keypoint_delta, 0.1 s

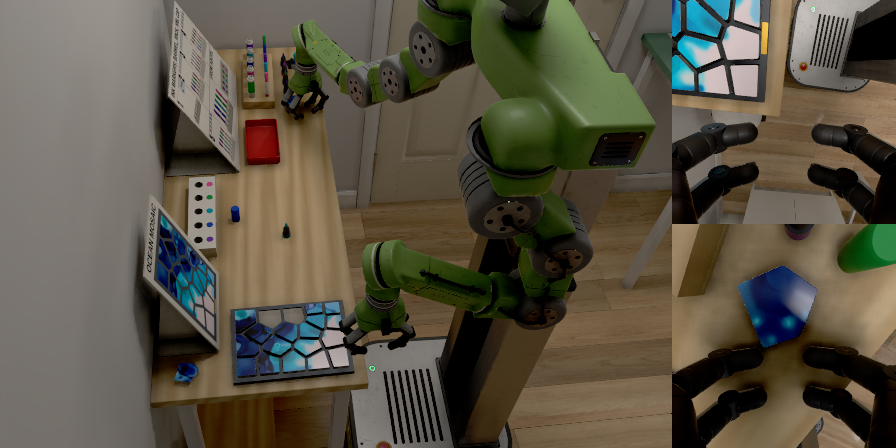R -39 1299 1574, -4 100 -2, 80 4 60, 29, tips 18 -23 131, 18 22 130, -18 23 131, -18 -22 131. L 127 1175 724, 0 100 0, 98 0 21, 40, tips 19 28 131, 18 -28 130, -18 -28 131, -18 28 130. Base. Camera 1302, 3 75 66, 100 -4 0

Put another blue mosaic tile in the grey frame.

R499500501488499493510500509t500493500i500509500m500508500r500491500 L500500500501500499501500499i500500500m500500500r500500500 B500500500
